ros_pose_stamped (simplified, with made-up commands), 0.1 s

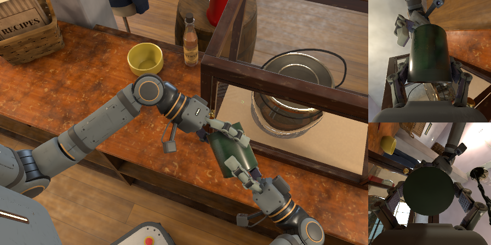R 472 50 246, -12 97 22, -48 -25 84, 106. L 485 66 252, 44 -76 -48, -24 41 -88, 81. Camera 276 -101 878, 21 40 -89, 83 -56 -5
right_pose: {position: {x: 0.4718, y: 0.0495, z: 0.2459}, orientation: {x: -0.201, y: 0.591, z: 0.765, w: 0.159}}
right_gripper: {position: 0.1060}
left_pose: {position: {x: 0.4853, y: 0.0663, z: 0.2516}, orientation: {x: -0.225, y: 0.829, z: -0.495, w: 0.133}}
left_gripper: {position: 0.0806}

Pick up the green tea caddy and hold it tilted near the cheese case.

right_pose: {position: {x: 0.4714, y: 0.0514, z: 0.2465}, orientation: {x: -0.201, y: 0.591, z: 0.765, w: 0.160}}
left_pose: {position: {x: 0.4849, y: 0.0664, z: 0.2519}, orientation: {x: -0.225, y: 0.829, z: -0.495, w: 0.133}}
left_gripper: {position: 0.0710}
